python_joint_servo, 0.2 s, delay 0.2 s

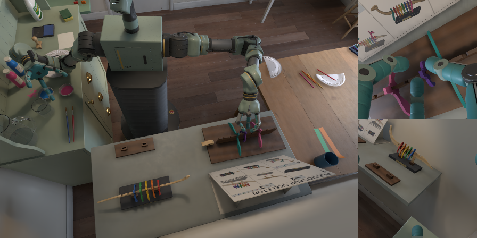R joints -19 40 78 136 -81 91 -127, 265 -360 261, 74 67 -7, 65 -74 -18, 142, tips 0 -82 147, 71 41 147, -71 41 147. L joints 113 97 -98 117 -130 83 -82, 438 538 160, 62 11 -78, 17 -99 0, 24, tips 0 20 146, 17 -10 146, -17 -10 147. Torso joints 375. Base. Camera 796 158 1017, -43 6 -90, 3 100 5
right.servo_j([-0.337, 0.694, 1.370, 2.379, -1.415, 1.587, -2.225])
right.gripper.move(0.142)
right.move_thumb(0.000, -0.082, 0.147)
right.move_index(0.071, 0.041, 0.147)
right.move_middle(-0.071, 0.041, 0.147)
left.servo_j([1.966, 1.691, -1.710, 2.050, -2.265, 1.455, -1.431])
left.gripper.move(0.024)
left.move_thumb(0.000, 0.020, 0.146)
left.move_index(0.017, -0.010, 0.146)
left.move_middle(-0.017, -0.010, 0.147)
torso.move(0.375)
base.move(0.000, 0.000, 0.000)

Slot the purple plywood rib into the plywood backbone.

right.servo_j([-0.335, 0.699, 1.372, 2.379, -1.415, 1.586, -2.219])
left.servo_j([1.987, 1.724, -1.803, 2.047, -2.272, 1.373, -1.418])
left.move_index(0.017, -0.011, 0.146)
left.move_middle(-0.017, -0.010, 0.146)
torso.move(0.373)
